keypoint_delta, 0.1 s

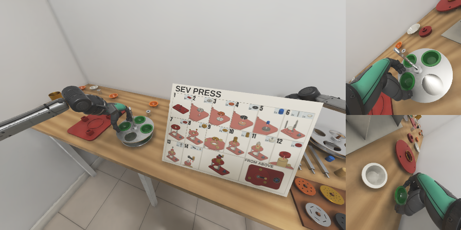R 436 413 461, 10 94 33, -95 -1 32, 36, tips 15 11 124, 15 81 125, 7 44 73, -10 40 65, -22 39 59. L -225 371 381, 1 100 1, -35 2 -94, 60, tips 15 -8 124, 24 -84 125, 6 -82 125, -10 -40 63, -21 -39 57. Base. Head 0 32. Camera 437, 0 64 77, 100 0 0

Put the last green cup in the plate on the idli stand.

R500493500486500505514500496t500504500i500497500m500500498r500500498l501500498 L497473509503500493504501502t500501500i500497500m500497500r500500501l500500501 B500500500
